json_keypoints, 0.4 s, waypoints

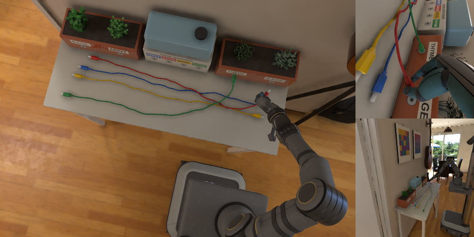R 542 -33 55, 61 -21 -76, 41 91 8, 4, tips 13 27 104, 13 50 105, 6 37 54. Base. Camera 235 266 1138, 14 1 -99, 21 -98 2
{"arm": {"points": [469.0, -7.9, 147.0, 537.3, -44.4, 54.5, 547.2, -22.6, 56.3], "thumb": [12.9, 27.2, 104.3], "index": [13.1, 50.4, 105.2], "middle": [5.8, 37.3, 53.5]}, "base": [0.0, 0.0, 0.000]}

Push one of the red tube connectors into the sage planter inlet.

{"arm": {"points": [474.6, -39.9, 153.8, 541.9, -56.8, 55.4, 544.4, -37.0, 55.7], "thumb": [13.8, 39.6, 100.4], "index": [15.1, 38.3, 101.1], "middle": [5.7, 37.3, 53.4]}}
